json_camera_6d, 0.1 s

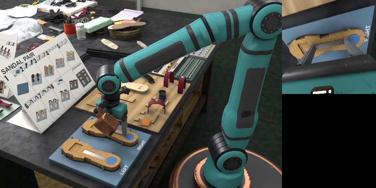R -108 133 1155, 2 82 57, 90 24 -37, 87. Camera 805, -1 -83 -55
{"arm": {"position": [-0.108, 0.133, 1.155], "rotation": [0.443, -0.516, 0.733, 0.896, 0.237, -0.375], "gripper": 0.087}}

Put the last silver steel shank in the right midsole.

{"arm": {"position": [-0.108, 0.136, 1.157], "rotation": [0.443, -0.516, 0.733, 0.896, 0.237, -0.374], "gripper": 0.082}}
